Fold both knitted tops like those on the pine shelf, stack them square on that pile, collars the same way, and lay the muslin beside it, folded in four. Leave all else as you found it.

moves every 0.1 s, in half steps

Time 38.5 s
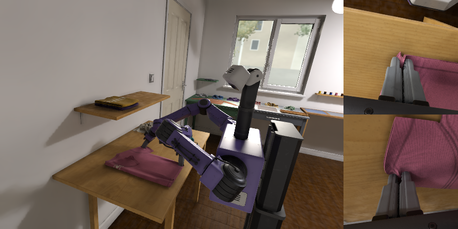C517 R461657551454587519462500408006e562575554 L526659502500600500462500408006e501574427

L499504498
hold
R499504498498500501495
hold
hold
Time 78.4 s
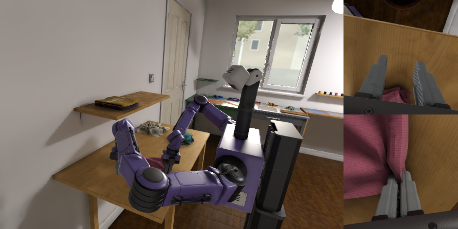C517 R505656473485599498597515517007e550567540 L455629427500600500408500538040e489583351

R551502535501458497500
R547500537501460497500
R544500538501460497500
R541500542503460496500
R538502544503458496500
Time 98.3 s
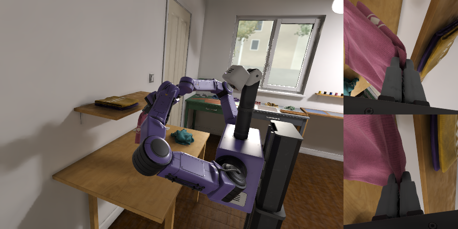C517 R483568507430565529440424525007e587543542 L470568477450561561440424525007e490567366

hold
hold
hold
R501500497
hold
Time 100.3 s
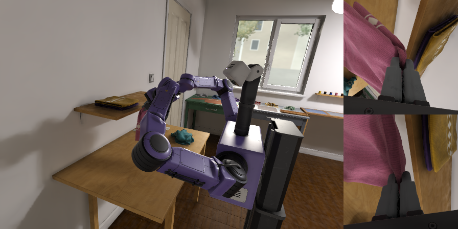C517 R482563507429564529441423524007e587539542 L470563477449560562441423525007e489564366

R502444499e501450497 L500444500e503448501
R500440500e500450496 L500440500e503446501
R500446500e499452498 L502446499e501450502
R500446500e499450498 L502448499e500450500
R500450500e500450500 L500448500e500450500
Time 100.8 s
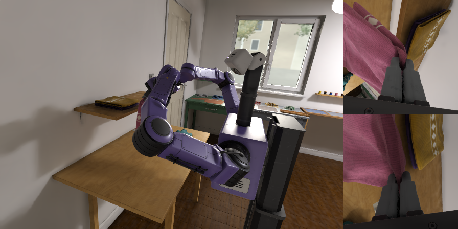C517 R482550507429564529441423524007e587527542 L470550477449560562441423525007e489552366

R500452500e500450500 L500452500e500450500
R502452499e500450500 L500452500e500452500
R500450500e500450500 L500450500e500450500
R500450500e500450500 L500450500e500450500
R500450500e500450500 L502450499e500450500
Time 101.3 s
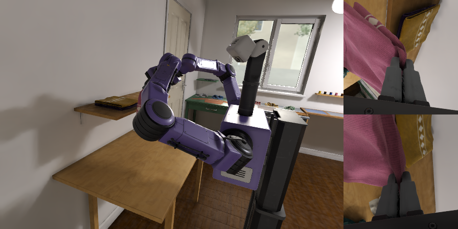C517 R482539507429564529441423524007e587516542 L470538477449560562441423525007e489540366

R502448499e500450500 L502448499e500450500
R500450500e500450500 L500450500e500450500
R500450500e500450500 L500450500e500450500
R500450500e500450500 L500450500e500450500
R500450500e500450500 L500450500e500450500
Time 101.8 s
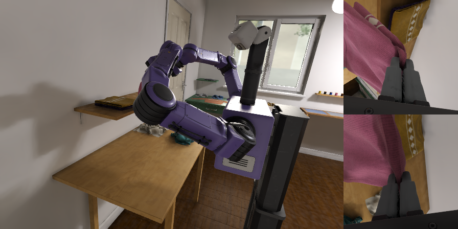C517 R482527507429564529441423524007e587504542 L470527477449560562441423525007e489529366

R500450500e500450500 L500450500e500452500
R500450500e500450500 L500450500e500450500
R502450499e500450500 L500450500e500450500
R502448499e500450500 L500450500e500450500
R502450499e500450500 L502452499e499452498
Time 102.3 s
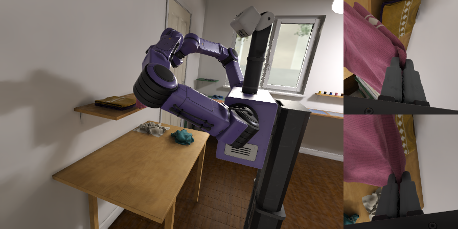C517 R483516506429564529441423524007e587493542 L470515477449560562441423525007e489518366

R500452500e500450500 L502452499e499452498
R500456500e498452501 L500454500e499452498
R500464500e499454503 L500462500e498456496
R500474500e499466503 L500474500e498470496
R500486500
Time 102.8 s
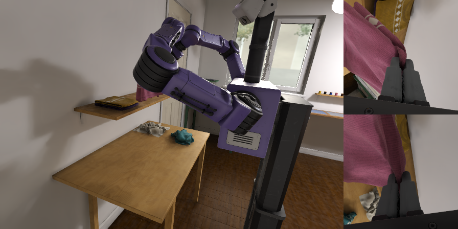C517 R483507506429564529441423524007e587482542 L470507477449560562441423525007e489507366

hold
hold
L500496500
hold
hold
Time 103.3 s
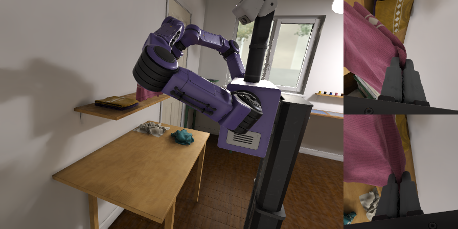C517 R483507506429564529441423524007e587482542 L470507477449560562441423525007e489507366

hold
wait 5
B499500503
B498500510
B497500519
B496500527
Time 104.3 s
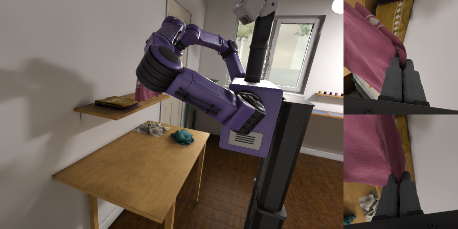C517 R481507504428564527440423523007e585482542 L469507474447560560440423524007e491507363

L500498496 B495500535
B494500542
R499498498 L500500496 B493500549
L501500497 B491500555
R501498497 B490499562
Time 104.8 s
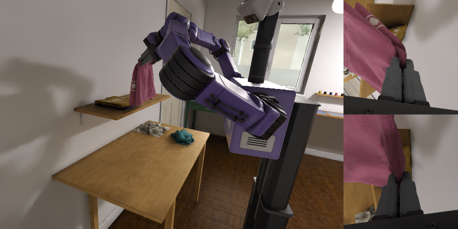C517 R475507484425564516437423513007e571482538 L467507452438560551437423514007e507507347

B490499567
R503498496 L503498496 B489499572
L501498497502498499500 B488499576
B487499581
B487499584
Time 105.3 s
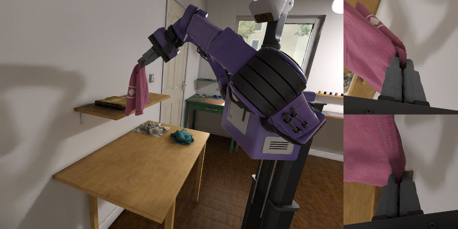C517 R471507446424564493436423495007e550482527 L474507413426560531436424494007e538507326

B487499586
R502498499 B487499588
B486499588
L500500500 B486499588
B486499588
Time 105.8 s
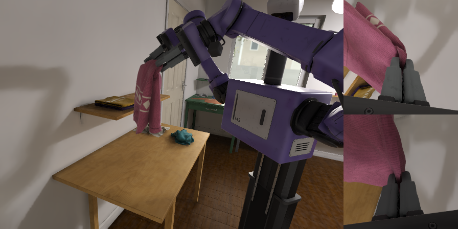C517 R480507406429564470441423475007e530482507 L492507376420560507441424475007e580507312

B487499587
B487499584
B488499581
B488499577
B489499572
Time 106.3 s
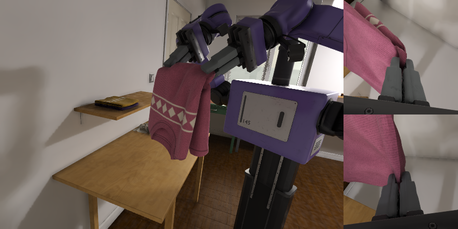C517 R499507372441564451451423459007e517482484 L519507347421560484451424459007e622507312

B489499567
B490499561
R499500503 B491499555
B493499548
L496500502 B494499541
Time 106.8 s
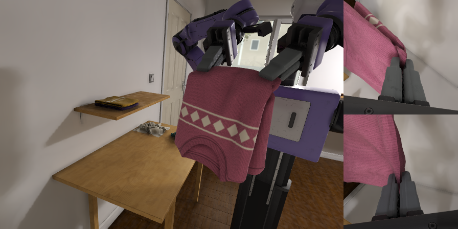C517 R518507353452564440460423450007e512482465 L543507333426560468460423449007e652507320

B495500533
R496500502 L496500502 B495500525
B497500517
R497500504 L497498504 B498500510
L496500502500502500500 B497500504
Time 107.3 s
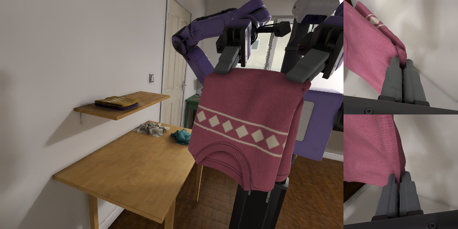C517 R525507348457564437464423447007e512482457 L552506329429560463464423447007e663507325

B490500500
L501500502 B479500499
B467500499
B456500500
B446500500
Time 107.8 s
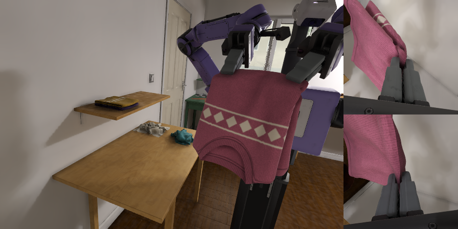C517 R533507360457564437463423447007e519482468 L560507342429560464463424447007e671507335

B439500500
B435500500
B433500500
B433500500
B435500500
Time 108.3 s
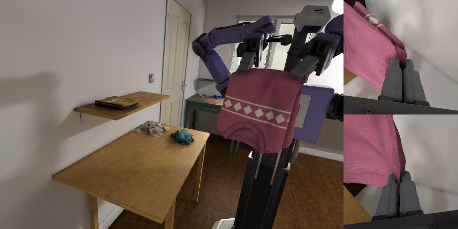C517 R553507389457564437464423447007e538482496 L579507371429560463463423447007e690507363

B439500500
R500500500 L499500498 B446500500
B455500500
B466500500
B478500500
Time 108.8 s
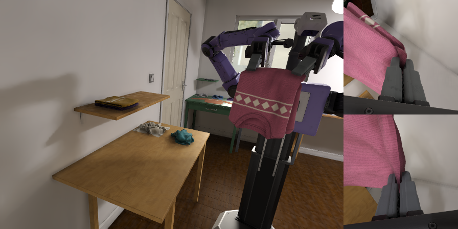C517 R567506410456564436464423448007e553482518 L594506391428559463463423447007e705507385

B490500499
B498500496
B501500489
B501500479
B500500469
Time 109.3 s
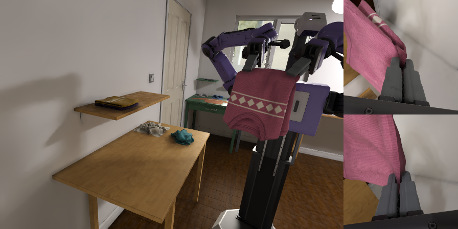C517 R564507413454564439461423449007e555482523 L589507393427560466461424448007e703507386

B500500461
R499498507 L499498507 B500500453
B500500446
B500500439
R498500501500502500500 L497500499 B500500433
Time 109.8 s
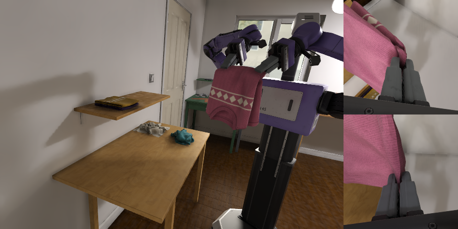C517 R548507434443564448452423457007e560482542 L570507410422560481452424457007e681507380

B500500427
R500498504 L500498504 B500500423
B500500420
B500500417
B500500415
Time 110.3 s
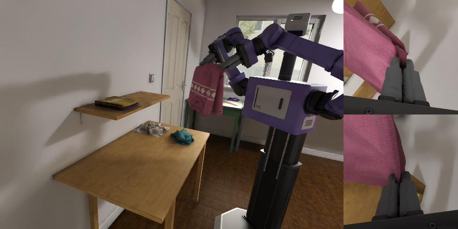C517 R534507470431564467442423473007e575482569 L547507441420560504442424472007e646507380

B500500414
B500500415
B500500417
B500500419
B500500422
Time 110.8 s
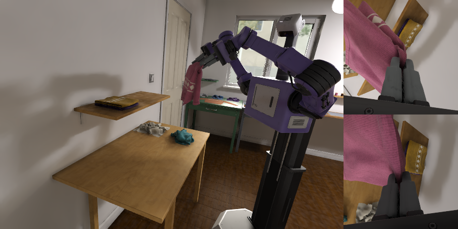C517 R530507511424564490436423492007e599482592 L534507478425560528436424491007e610507391

B500500426
B500500432
B500500438
B501500445
B501500452
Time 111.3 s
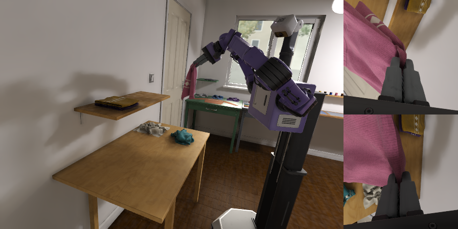C517 R535507541424564507436423506007e623482605 L532507509433560544436423506007e585507407

B500500460
B499500469
R501498497 L503500496 B500500478
R502498495 B500500487
L500500496
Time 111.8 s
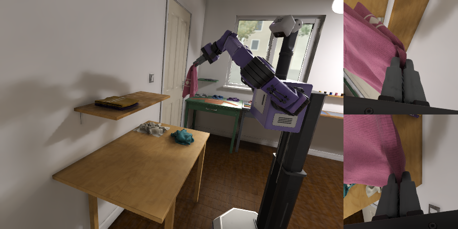C517 R539507552424564514437423512007e634482608 L533507520437560550437423512007e575507415

hold
hold
hold
hold
hold
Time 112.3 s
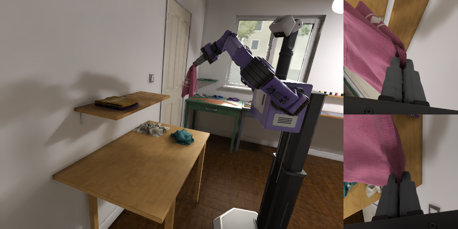C517 R539507552425564514437423512007e634482608 L533507520437560550437424512007e575507415

hold
hold
hold
hold
hold
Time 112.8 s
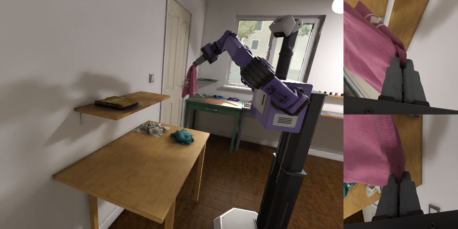C517 R539507551425564514437423512007e634482608 L533507519437560550437424512007e575507415

hold
hold
hold
hold
hold
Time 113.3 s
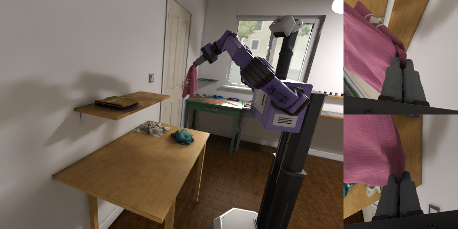C517 R539507551425564514437423512007e634482608 L533507520437560550437424512007e575507415

hold
hold
hold
hold
B502500500
B509500500
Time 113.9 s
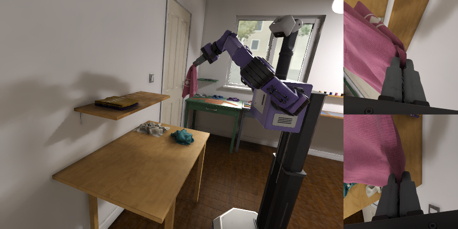C517 R539507551424564514437423512007e633482608 L533507520437560550437423512007e575507415

B519500501
B530500503
B541500504
B550500505
B557500506
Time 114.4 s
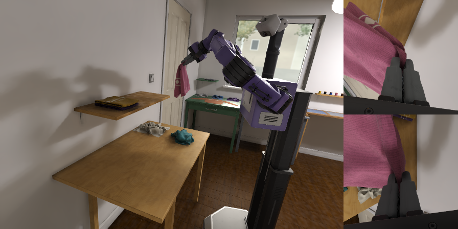C517 R519507554424564513437423511007e616482611 L513507522436560549437423511007e559507417

B563500507
B567500506
B569501507
B569501507
B568501506
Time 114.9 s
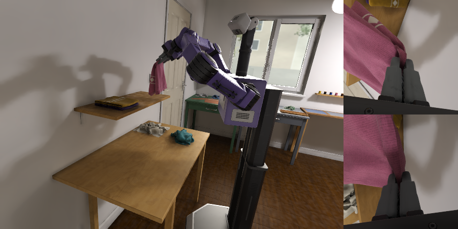C517 R482507556424564511437423510007e578482616 L477507524435560548436424509007e527507421

B565500504
B560500505
B553500505
B544500505
B535500503
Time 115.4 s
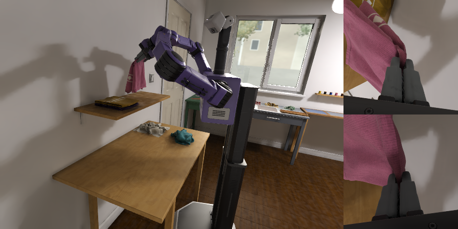C517 R453507558424564510436423509007e547482619 L449507526435560547436424508007e499507423

B524500502
B513500501
hold
hold
hold
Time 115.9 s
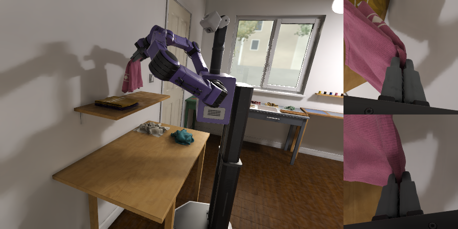C517 R449507558424564510437423508007e540482620 L445507526434560546436423508007e493507424

hold
hold
hold
hold
hold
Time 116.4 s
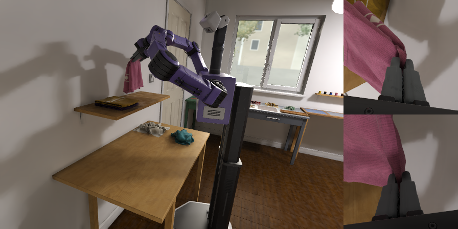C517 R449507558424564510436423508007e540482620 L445507526435560546436424508007e493507424

hold
hold
hold
hold
hold
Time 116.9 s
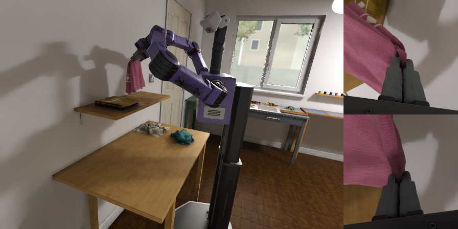C517 R449507558424564510436423508007e540482620 L445507526435560546436424508007e493507424

hold
hold
R474500484500506500500 L464500487500506500500
R446502469501512502500 L428502473501512502500
R427504456501516502500 L403504462501516502500e487544488
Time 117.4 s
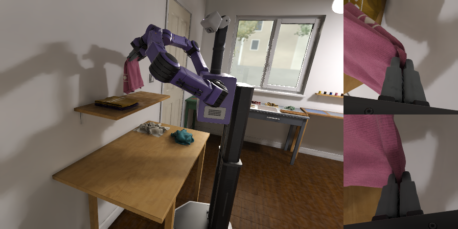C517 R444507555424564513437423511007e537480615 L438507524436559549437423511007e492509423

R423506453501516502500 L399506459501516502500e486544494
R428504460501516502500 L406504464502516504500e485538501
R436502470500516504500 L416504475502516504500e485532505
R442502478500516504500 L426502481500516504500e484526513
R444504481500516504500 L429504484500516504500
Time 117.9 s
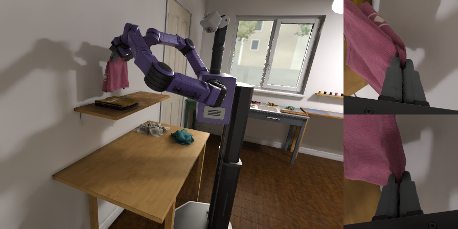C517 R428508547426563524440422519007e525479598 L417508517443558557440422519007e489517424

R444506486499516503500 L434506488502516504500
R445506489499516503500 L436508492502516504500
R449506496500510504500 L444506499
R454506503 L449506505500504504500
R459506507502502504500 L455506509
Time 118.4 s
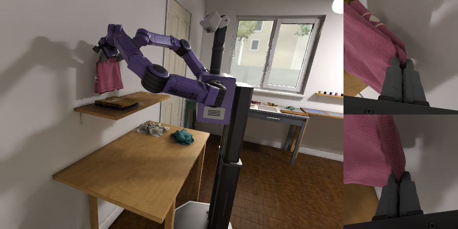C517 R416510545427561530443421523007e518482587 L403510515447557563444421524007e485520430

R462508508502500504500 L458508510502500504500e486510530
R461510506502500504500 L459508507502500504500e487512529
R460512504500500504500 L458512505502500504500
R460512504500500504500 L460512504502498504500
R462512508500500504500 L463514507502498504500
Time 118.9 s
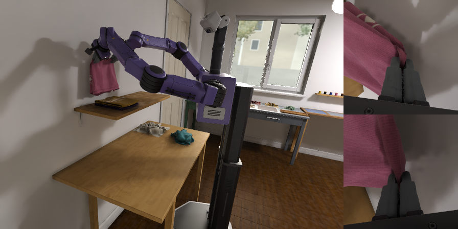C517 R407512547426559531445420523007e513487584 L393512517446555563445419523007e482521437

R465512511502500504500 L470512511502500504500
R470514513502500504500 L476512510500500504500
R479508508 L485508505
hold
hold
